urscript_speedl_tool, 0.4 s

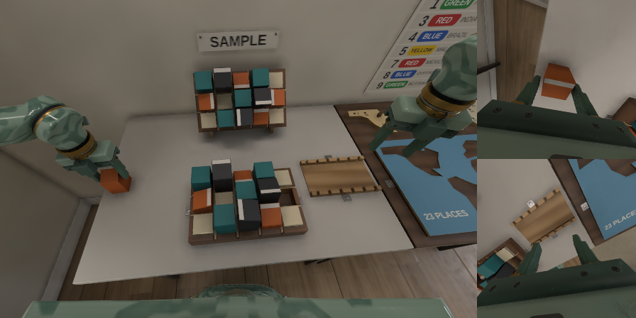R 354 347 274, 0 100 0, 96 0 -26, 62. L -357 466 268, 0 100 0, 99 0 15, 62. Base. Camera 528, 0 82 57, 100 0 0

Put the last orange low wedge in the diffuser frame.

speedl(in_tool([0.000, 0.000, 0.000, 0.00, 0.00, 0.00]), a=5) # right
rq_move(111) # right
speedl(in_tool([-0.001, 0.000, -0.001, 0.00, 0.00, 0.02]), a=5) # left
rq_move(205) # left
set_base([0.000, 0.000, 0.000])
